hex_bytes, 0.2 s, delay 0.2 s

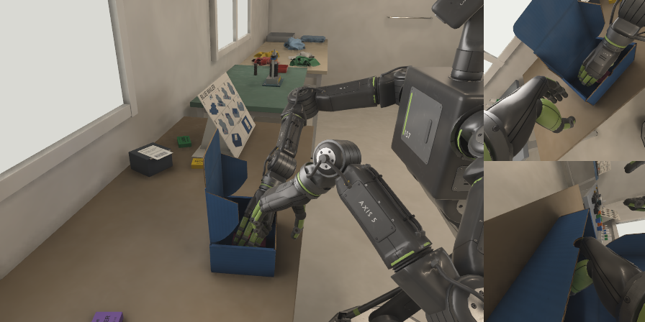R 18 615 764, -49 87 4, -9 0 -100, 96, tips 15 -12 123, 21 106 124, 4 106 125, -13 107 121, -28 104 103. L 83 468 613, 2 100 -1, 91 -3 -41, 45, tips 15 -17 124, 21 -76 126, 4 -76 125, -12 -78 122, -27 -79 109. Base. Camera 1435, 0 44 90, 100 0 0

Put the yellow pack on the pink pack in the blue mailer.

7B5801778800800800000800800800800800800800800800800800800800800800800800800800800800896800800800800800800800800800800800800800800800800800800
